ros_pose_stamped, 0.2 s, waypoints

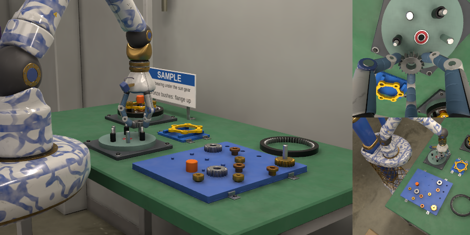R 493 153 891, -1 -1 -100, 7 100 -1, 41, tips 0 -29 146, 25 14 146, -25 14 146. Base. Camera -350 -1003 1223, 63 74 -22, 76 -65 0
pose: {position: {x: 0.4930, y: 0.1527, z: 0.8908}, orientation: {x: -0.036, y: -0.999, z: 0.004, w: 0.005}}
gripper: {position: 0.0415}
thumb: {thumb_x: 0.0000, thumb_y: -0.0287, thumb_z: 0.1462}
index: {index_x: 0.0251, index_y: 0.0144, index_z: 0.1461}
middle: {middle_x: -0.0248, middle_y: 0.0142, middle_z: 0.1463}
base: {forward: 0.0000, left: 0.0000, turn_left: 0.000}

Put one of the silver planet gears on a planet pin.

pose: {position: {x: 0.4931, y: 0.1528, z: 0.8772}, orientation: {x: -0.036, y: -0.999, z: 0.004, w: 0.004}}
gripper: {position: 0.0266}
thumb: {thumb_x: 0.0000, thumb_y: -0.0154, thumb_z: 0.1414}
index: {index_x: 0.0094, index_y: 0.0057, index_z: 0.1394}
middle: {middle_x: -0.0086, middle_y: 0.0034, middle_z: 0.1393}
base: {forward: 0.0000, left: 0.0002, turn_left: 0.000}
